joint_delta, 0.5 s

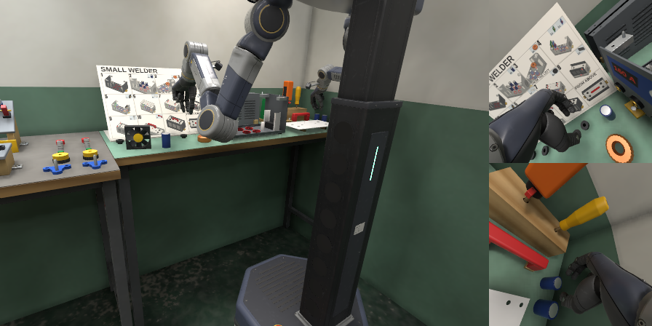R joints 75 61 -78 77 32 -62 10, 522 -550 904, -10 -35 -93, 97 -25 -1, 34, tips 15 23 124, 23 73 125, 6 72 125, -10 40 66, -21 39 59. L joints 67 27 -58 116 25 -90 5, 454 282 937, 0 0 -100, -100 0 0, 35, tips 15 -22 123, 24 -72 125, 6 -72 125, -10 -40 65, -21 -39 59. Torso joints 601. Base. Camera -550 689 1104, 78 -53 -34, -55 -83 5

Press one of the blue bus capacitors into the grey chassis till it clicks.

R495485494487473517513508t499495501i500503500m500502500r500500500l500500501 L428417432483362557571507t499504501i500497500m500497501r500500500l500500501
